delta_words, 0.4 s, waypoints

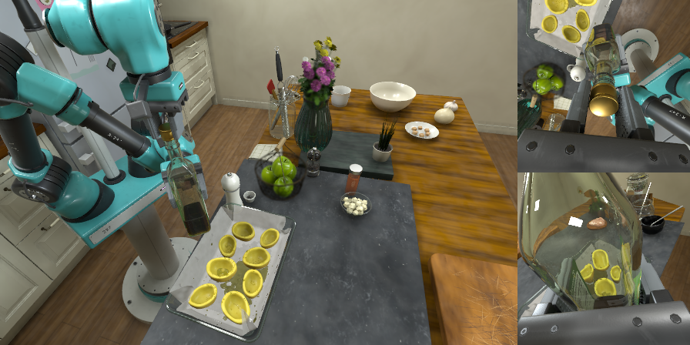R -188 459 447, 33 14 -93, -94 1 -33, 62. L -191 282 455, 0 100 0, -100 0 9, 32. Camera 674, -3 66 75, 100 5 0

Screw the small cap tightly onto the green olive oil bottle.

R up 1 close 10 L down 5 close 32
